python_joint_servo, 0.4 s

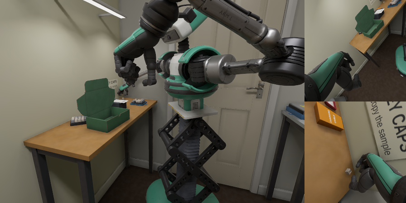R joints 92 96 -114 59 133 -29 -74, 359 -777 33, 5 -37 -93, 99 12 1, 16, tips 17 25 107, 17 69 107, 6 43 74, -10 40 66, -21 39 59. L joints 82 108 -52 106 128 -87 -44, 329 438 326, 1 0 -100, -65 76 -1, 16, tips 17 -25 107, 17 -69 108, 7 -43 74, -10 -40 66, -21 -39 60. Torso joints 282. Base. Camera 372 829 392, -19 -95 -26, -98 20 0
right.servo_j([1.610, 1.676, -1.997, 1.038, 2.324, -0.511, -1.291])
right.gripper.move(0.016)
right.move_thumb(0.017, 0.025, 0.107)
right.move_index(0.017, 0.069, 0.107)
right.move_middle(0.006, 0.043, 0.074)
right.move_ring(-0.010, 0.040, 0.066)
right.move_little(-0.021, 0.039, 0.059)
left.servo_j([1.435, 1.889, -0.911, 1.849, 2.237, -1.510, -0.759])
left.gripper.move(0.016)
left.move_thumb(0.017, -0.025, 0.107)
left.move_index(0.017, -0.069, 0.108)
left.move_middle(0.007, -0.043, 0.074)
left.move_ring(-0.010, -0.040, 0.066)
left.move_little(-0.021, -0.039, 0.060)
torso.move(0.282)
base.move(0.000, 0.000, 0.000)

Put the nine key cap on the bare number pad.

right.servo_j([1.609, 1.639, -2.081, 1.008, 2.494, -0.480, -1.431])
right.gripper.move(0.013)
right.move_thumb(0.017, 0.027, 0.106)
right.move_index(0.017, 0.067, 0.107)
right.move_little(-0.021, 0.038, 0.058)
left.servo_j([1.435, 1.888, -0.911, 1.848, 2.237, -1.510, -0.759])
left.move_index(0.016, -0.070, 0.107)
left.move_little(-0.022, -0.040, 0.059)
